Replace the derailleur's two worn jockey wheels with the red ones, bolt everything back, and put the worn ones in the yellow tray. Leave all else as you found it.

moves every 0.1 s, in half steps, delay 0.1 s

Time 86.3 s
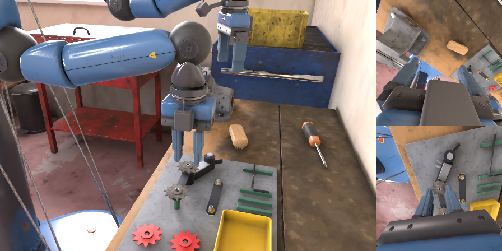C526 R501584379501600500597500477030e421531381 L527552444500600500526500403094e455516471

hold
R500506500
R500514500
R500518500
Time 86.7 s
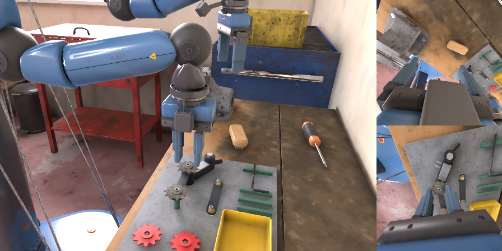C526 R501585379500600500597500477030e421531381 L527552444500600500526500403094e455516471

R500514500
R500510500
R500506500
hold
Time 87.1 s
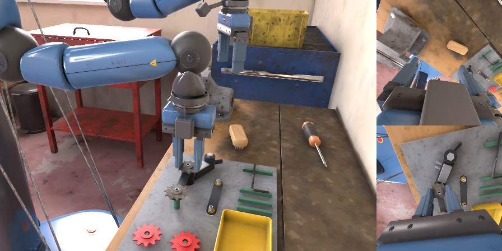C526 R501587379500600500597500477030e421531381 L527552444500600500526500403094e455516471

R500502500500500500470
hold
hold
hold
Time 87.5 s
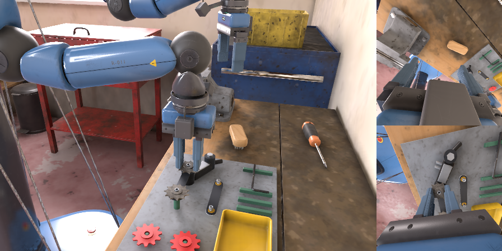C526 R501587379500600500597500477020e421531381 L526552444500600500526500403094e455516471

hold
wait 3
R500496500
R500490500
R500482500
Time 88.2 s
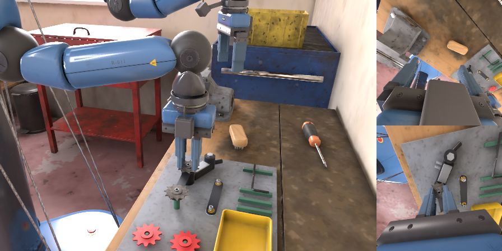C526 R501587379500600500597500477020e421531381 L527552444500600500526500403094e455516471

R501476497
R511476484
R522480463
R537494438
